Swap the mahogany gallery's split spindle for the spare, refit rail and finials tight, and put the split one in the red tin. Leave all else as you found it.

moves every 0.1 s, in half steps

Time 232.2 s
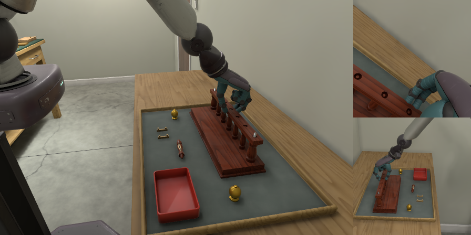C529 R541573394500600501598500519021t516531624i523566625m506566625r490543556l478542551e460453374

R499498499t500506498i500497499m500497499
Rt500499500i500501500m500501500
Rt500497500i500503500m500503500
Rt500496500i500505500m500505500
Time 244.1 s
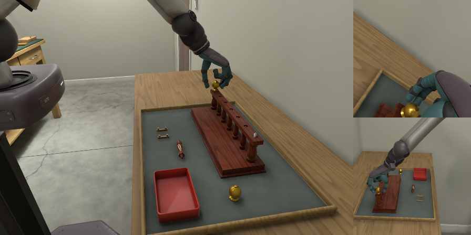C529 R534568433499600499598501517036t515521624i524572626m506572626r490539564l479538558e450453404

R497496500501412499500l500501501
R499496499501414499500r500501501e581530311
R500494497503416500500r500501501l500500501e579556307
R503492497503412500500l500500501
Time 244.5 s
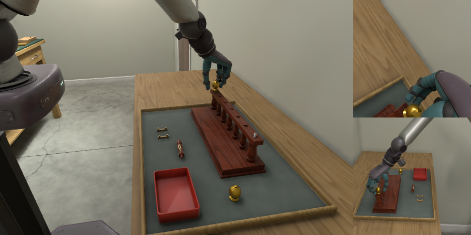C529 R534568433499600498578502562036t515521624i524572626m506572626r490540566l479539559e462456376

R503492497503404500500e572622314
R504490496503394500500
R504490493504382501500
R504490493504370501500
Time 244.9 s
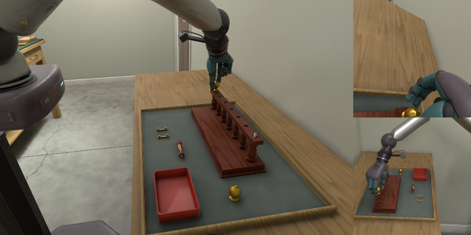C529 R534567433500600498526502596036t515521624i524572626m506572626r490540566l478539560e473477349

R503494491504362501500
R500498494504360501500t500503500i500497500m500497500
R498500496503358503500t500505499i500496499m500497499
R497500497500360503500t500502500i500498500m500498500
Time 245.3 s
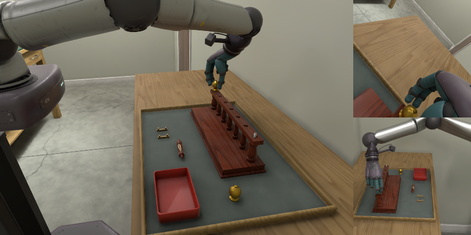C529 R535567432501600499448501585030t515524624i524569625m506569625r490540566l478539560e482499355

R494498497500394503500t500505499i500497499m500497499r500500499l501500499
R494496497500438503500t500500501i500498500m500498500r500499500l501500500
Rt500508500i500496500m500495500r500499500
Rt500498500r500500501
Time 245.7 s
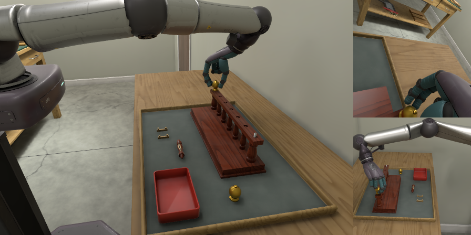C529 R535567432500600500420500560023t515527624i524566625m506566625r490540566l479539559e485505372

Rt500497500i500496500m500495500
R497500500500502500500i500496500m501500500
R497500500500538500500t500505499i500499499m500499499r500500499
R497500497500582500500t501515497i499496499m500494498r500500497l500500498e490472388
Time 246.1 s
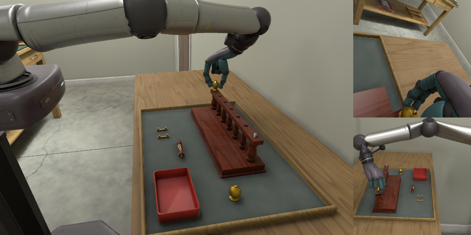C529 R535568432500600499427501568022t515526624i524562625m506563625r490540566l479539560e485505371

R496496496500620500500t502524493i498492497m499490496l500500497
R494494497501636499500t503524492i498490497m500489496r500500497
R493496499501642499500t504523492i499488496m500488495r500500497l501500497
R494496500503642500500r500500497
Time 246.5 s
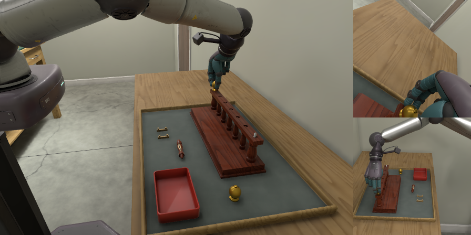C529 R535568432500600498496502600018t514530624i524562625m507563625r490540562l479539556e479494348

R494496500503634500500i498489496r500500497l501501498
R494498500501626499500t504523492r500500497l500500498
R494498500501614499500
R494498500501604499500r500501497l500500498
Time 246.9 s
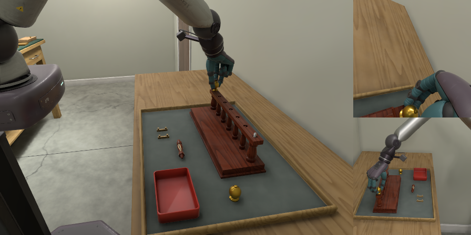C529 R535568432499600499563502578018t513530624i523561625m507563625r491540559l479539553e470468355

R496498499501594499500e425394686
R496498499500588497500e420424697
R496498499500586497500t506523492m499487494r499501499l500501499e417456697
R497496500500586497500e418480687
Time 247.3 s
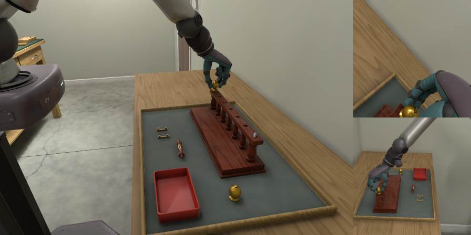C529 R535568432499600500593501536018t514530623i523562625m506563625r490541557l479540552e457453386

R499496499499588499500
R499496499499600499500r500502499l500501499
R500496500499618499500e437546650
R500496500497632497500
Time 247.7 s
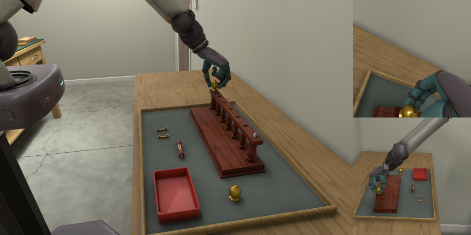C529 R535568432499600500597502476018t516530624i523562625m506562624r490543556l478541551e445455414

R500496500497640497500
R500496500497642497500
R500496500499642499500t502523492m499488495
R497496500499642499500
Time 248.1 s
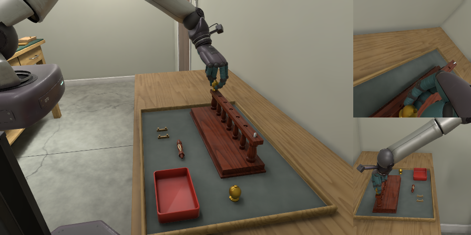C529 R535568432500600500548500412018t516530624i523562625m505562625r490543556l478541551e445470429

R496496499500640500500
R496496499499608501500
R496496499499562501500
hold
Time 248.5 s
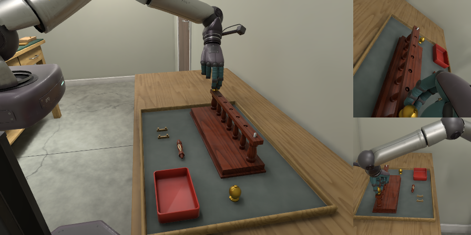C529 R535568432500600499493499400018t515530624i523562625m505562625r490543556l478541551e456486429

hold
R496496499500502500500
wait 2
Rt501515496i499492498m500492497
R497496497500494500500t500503499i500498499m500498499
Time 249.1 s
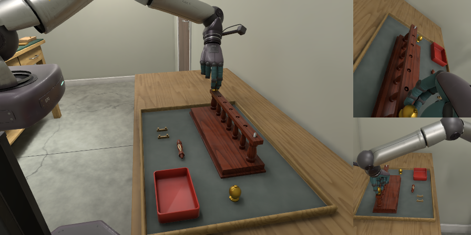C529 R535568432500600499491499400018t515530624i523563625m505563625r490543556l478541551e457487429

R499496499500456500500t500498500i500501500m500501500e472458503
R499496499500412500500t500497500i500503500m500503500
R497496500500378500500t500494500i500507500m500507500r500500501l500500501
R496496499500364500500t500493500i500509500m501509500r500498504l500499503
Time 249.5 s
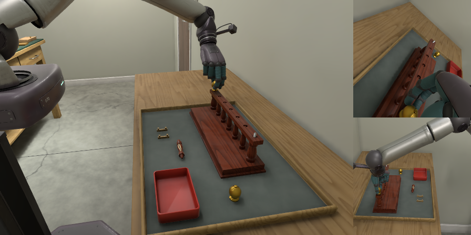C529 R535567433500600500531500405026t515526624i523566625m505567625r490543556l478541551e450476430

R496498499500358500500t500495500i500506500m501506500r500499503l501497504
R494498497500358500500r500498506l501498505
R493498499500358500500
R493500499501362501500r500500504
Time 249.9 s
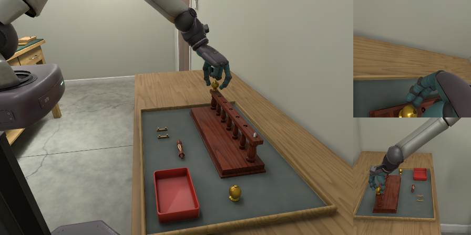C529 R535567433499600499591500458037t515521624i523572625m506573625r490540562l479539556e443460422

R494498497503376500500r500500502l500500502
R497498497503394500500r500500502
R497496497503406497500r500500502l500500502
R499496499501414499500e577506324
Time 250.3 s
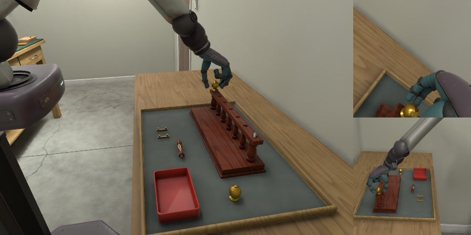C529 R534568433499600499597502524037t515521624i523572625m506573625r490540565l478539558e452452398

R500494497501416499500r500500501e579528313
R501494496503418500500e576554310
R501492496503414500500e575582309
R501492496504404501500e574620313
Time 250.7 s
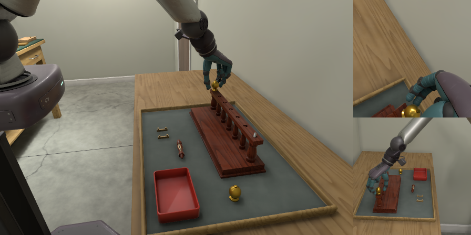C529 R534568433499600498574502567037t515521624i523572625m506573625r490540566l478539559e465459368

R501492496504394501500
R504492493504382501500
R505492491504372501500
R503494491504364501500
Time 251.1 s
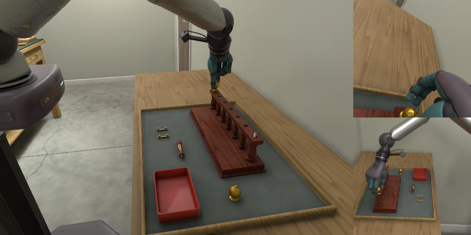C529 R534567433500600498516502599037t515521624i523572625m506573625r490540566l478539559e476484347

R501498493503360503500t500502500i500498500m500497500
R498500496503360503500t500504500i500499500m500498499
R497500497502362504500t500501500m500498500
R494500497500396503500t500505500i500498500m500497500
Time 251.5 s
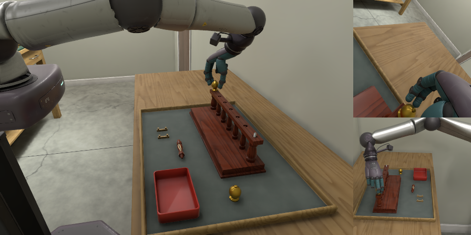C529 R535567432501600500439501579032t515524624i523571625m506570625r490540566l478539559e484502362

R494498497500440503500t500500501i500499501m500499501
R496498496499476501500t500509500i500489500m500496500
R497498494t499503500i500490500m500495500
Rt500504500i500494500m500495500
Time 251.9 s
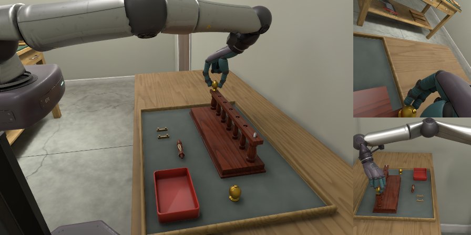C529 R535567432500600500420500560022t515528624i524564626m506566625r490540566l478539559e485505372

R497500497499504501500t500499500i500500499m500495500
R499500499500538500500t500504499i500497499m500499499
R499500499500582500500t501514496i499492498m500495498r500500498l501500498e489470390
R497498497500620500500t502521494i498489497m500493497r500500497
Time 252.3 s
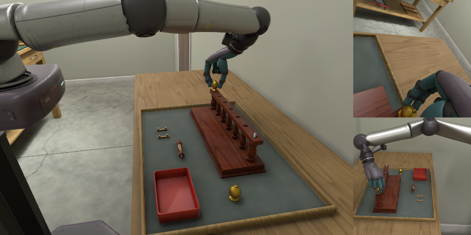C529 R535567432500600499432501574019t515529624i524563625m506564625r490540566l479539559e484503365

R494496497501636499500t503521493i498488496m500491496l501501497
R496496499501642499500t504522492i498487495m500490495r500500497
R494496500501642499500t504523491i498486495m499489495r500500497l500500498
R494498500503636500500r500500497l500500498
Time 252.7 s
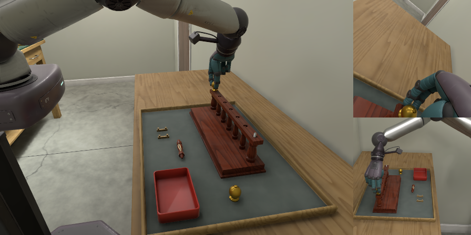C529 R535567432500600498507502600018t514530624i525562625m506563625r490540562l479540556e477487346

R494500500501628499500i497487496m499490496r500500497l500500498
R496500502501616499500
R497498500501604499500t506523492r500501497l500501498
R497498500500594497500e425400686
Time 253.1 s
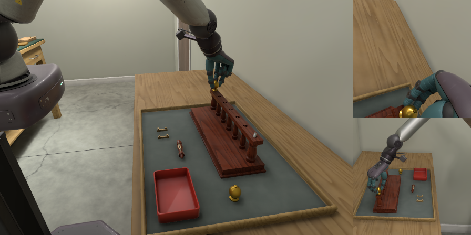C529 R535567432499600499570502572017t513530623i524561625m505563625r490541559l479540553e466461363

R499498499500588497500
R497498500500586497500r499501499l500501499e418460696
R499498499499586499500
R499498499499588499500e423506670
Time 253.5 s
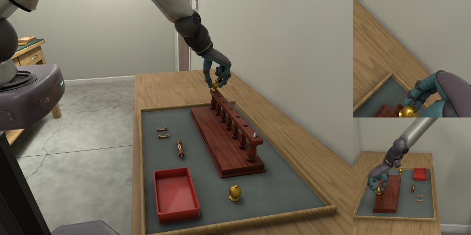C529 R535567432499600500596501528017t514530624i524562626m506563625r490542557l478541552e454452395

R499498499499602499500i497486495r500501499
R500496500497618497500
R500496500497632497500e456568630
R500496500497640497500
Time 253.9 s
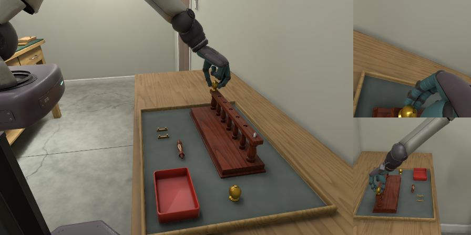C529 R535567432499600501594501465017t515530624i524562625m505563624r490543556l478542551e443458420

R501496499499642499500
R499498499497642500500
R499498499499642501500
R496498499499638501500
